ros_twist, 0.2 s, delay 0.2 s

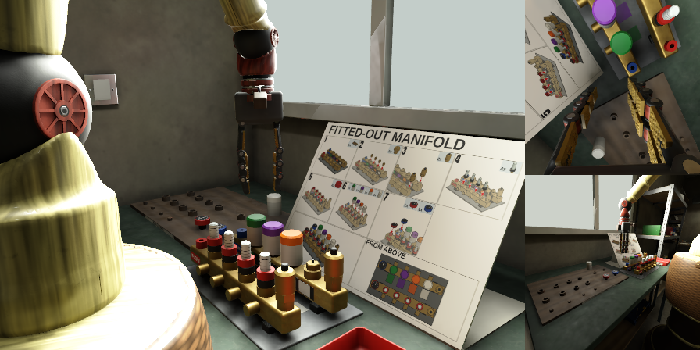R 398 349 1009, 0 -1 -100, -96 26 -1, 50. Base. Camera 104 -442 1215, 34 91 -22, 93 -36 -3

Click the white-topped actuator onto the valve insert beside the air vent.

twist: {linear: {x: 0.122, y: 0.249, z: -0.041}, angular: {x: 0.00, y: 0.00, z: 0.00}}
gripper: {position: 0.050}
cmd_vel: {linear: {x: 0.000, y: 0.000}, angular: {z: 0.00}}
